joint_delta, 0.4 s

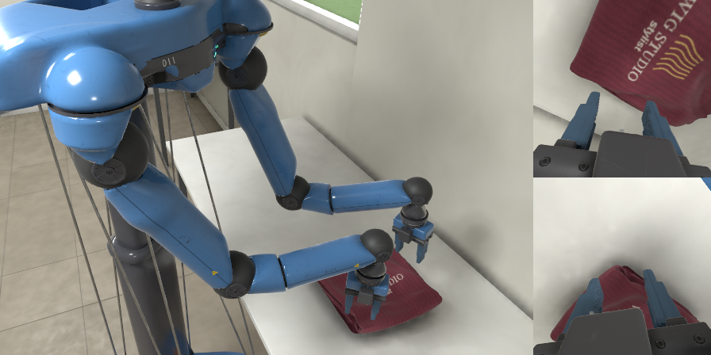R joints -39 24 76 2 -100 119, 468 103 179, -1 2 -100, -98 -18 1, 53. L joints 14 16 91 -4 -100 -124, 540 347 198, 10 10 -99, -94 34 -6, 55. Torso joints 837. Base. Camera 546 -629 1050, -35 75 -56, 90 44 2

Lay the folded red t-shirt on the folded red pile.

R480469558468474358507 L537459578516459541504 B500500500
